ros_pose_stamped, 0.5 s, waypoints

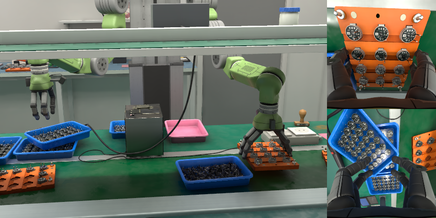R 434 -443 157, 0 1 -100, 100 -7 0, 47, tips 18 -31 146, 18 31 146, -18 31 146, -18 -31 146. L 619 326 38, 0 0 -100, 0 100 0, 126, tips 18 78 143, 18 -78 143, -18 -78 143, -18 78 144. Base. Camera 1723 -112 525, -96 8 -27, 8 100 -1
right_pose: {position: {x: 0.4338, y: -0.4431, z: 0.1569}, orientation: {x: -0.732, y: -0.681, z: -0.004, w: 0.006}}
right_gripper: {position: 0.0465}
right_thumb: {thumb_x: 0.0183, thumb_y: -0.0311, thumb_z: 0.1464}
right_index: {index_x: 0.0184, index_y: 0.0314, index_z: 0.1463}
right_middle: {middle_x: -0.0184, middle_y: 0.0310, middle_z: 0.1462}
right_ring: {ring_x: -0.0184, ring_y: -0.0308, ring_z: 0.1463}
left_pose: {position: {x: 0.6194, y: 0.3257, z: 0.0380}, orientation: {x: 0.002, y: 1.000, z: -0.002, w: 0.000}}
left_gripper: {position: 0.1261}
left_thumb: {thumb_x: 0.0184, thumb_y: 0.0782, thumb_z: 0.1435}
left_index: {index_x: 0.0184, index_y: -0.0783, index_z: 0.1429}
left_middle: {middle_x: -0.0184, middle_y: -0.0784, middle_z: 0.1431}
left_ring: {ring_x: -0.0184, ring_y: 0.0782, ring_z: 0.1436}
base: {forward: 0.0000, left: 0.0000, turn_left: 0.000}

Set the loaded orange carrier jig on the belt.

right_pose: {position: {x: 0.4338, y: -0.4433, z: 0.1568}, orientation: {x: -0.731, y: -0.682, z: -0.003, w: 0.006}}
right_gripper: {position: 0.0469}
right_thumb: {thumb_x: 0.0183, thumb_y: -0.0317, thumb_z: 0.1465}
right_index: {index_x: 0.0184, index_y: 0.0319, index_z: 0.1462}
right_middle: {middle_x: -0.0184, middle_y: 0.0312, middle_z: 0.1461}
right_ring: {ring_x: -0.0184, ring_y: -0.0315, ring_z: 0.1465}
left_pose: {position: {x: 0.6202, y: 0.3258, z: 0.0287}, orientation: {x: -0.001, y: 1.000, z: 0.000, w: 0.006}}
left_thumb: {thumb_x: 0.0184, thumb_y: 0.0614, thumb_z: 0.1484}
left_index: {index_x: 0.0184, index_y: -0.0554, index_z: 0.1491}
left_middle: {middle_x: -0.0184, middle_y: -0.0537, middle_z: 0.1500}
left_ring: {ring_x: -0.0184, ring_y: 0.0521, ring_z: 0.1508}
base: {forward: 0.0002, left: 0.0000, turn_left: 0.000}
